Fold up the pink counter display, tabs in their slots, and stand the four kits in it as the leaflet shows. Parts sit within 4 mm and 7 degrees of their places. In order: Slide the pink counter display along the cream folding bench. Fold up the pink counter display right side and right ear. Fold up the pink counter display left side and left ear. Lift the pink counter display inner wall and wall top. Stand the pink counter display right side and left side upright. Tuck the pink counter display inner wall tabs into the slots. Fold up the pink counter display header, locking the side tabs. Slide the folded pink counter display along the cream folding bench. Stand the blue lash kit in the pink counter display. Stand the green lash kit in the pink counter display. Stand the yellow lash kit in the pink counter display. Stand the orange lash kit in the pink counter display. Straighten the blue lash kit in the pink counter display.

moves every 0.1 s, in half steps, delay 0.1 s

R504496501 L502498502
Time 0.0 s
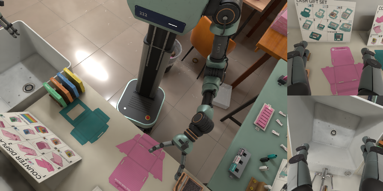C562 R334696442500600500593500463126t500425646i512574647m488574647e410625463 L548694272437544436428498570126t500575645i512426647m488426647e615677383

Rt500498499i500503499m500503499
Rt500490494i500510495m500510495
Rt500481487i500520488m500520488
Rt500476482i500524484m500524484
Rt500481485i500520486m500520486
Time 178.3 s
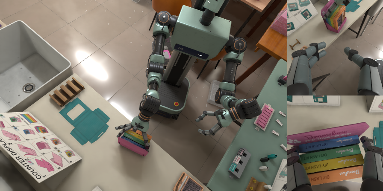C562 R514728302467574442415503552126t500407634i512572649m488602630e547717407 L597701317425564483494520598043t500531645i512470646m488470647e656727373

Rt500496496i500505497
Rt500501500i500508496
Rt500503502
R501494504i500508496
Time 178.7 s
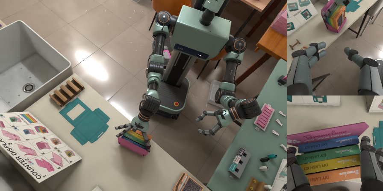C562 R514728302467574442415503552126t500403631i512574648m488602630e547717407 L597701317425564483494520598043t500531645i512470646m488470647e656727373

R503480506t500501501i500508496
R506462509t500501501
R505450517i500507496
R501444526i500507496
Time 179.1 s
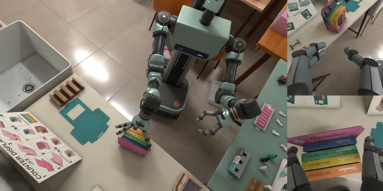C562 R514723303467574442415503552126t500404632i512580646m488602630e547716407 L597701317425564483494520598043t500531645i512470646m488470647e656727373

R492448546i500507496
R483450564i500507496
R478454573i500506496
R478456575i500503498
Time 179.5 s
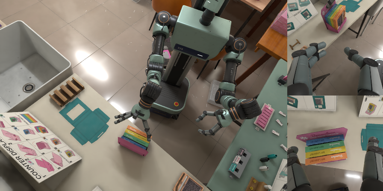C562 R512712313467574441415503552126t500404632i512586642m488602630e546718408 L597701317425564483494520598043t500531645i512470646m488470647e656727373

R477456575
R478460571i500503498
R482466558
R487474543
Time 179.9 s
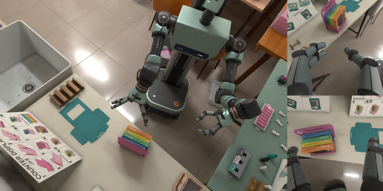C562 R507703329467574441415503552126t500404632i512587641m488602630e542722410 L597701317425564483494520598043t500531645i512470646m488470647e656727373

R492484526
hold
hold
hold
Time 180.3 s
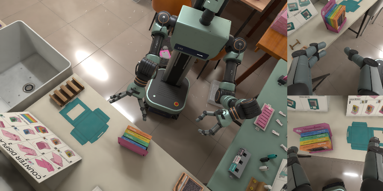C562 R506700333467574442415503552126t500404632i512588641m488602630e539722411 L597701317425564483494520598043t500531645i512470646m488470647e656727373

hold
hold
hold
hold
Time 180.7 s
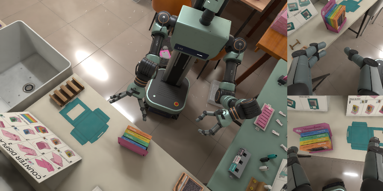C562 R506700333467574442415503552126t500404632i512588641m488602630e540722411 L597701317425564483494520598043t500531645i512470646m488470647e656727373

hold
hold
hold
hold
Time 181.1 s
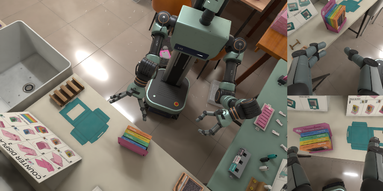C562 R506700333467574442415503552126t500404632i512588641m488602630e540722411 L597701317425564483494520598043t500531645i512470646m488470647e656727373

done
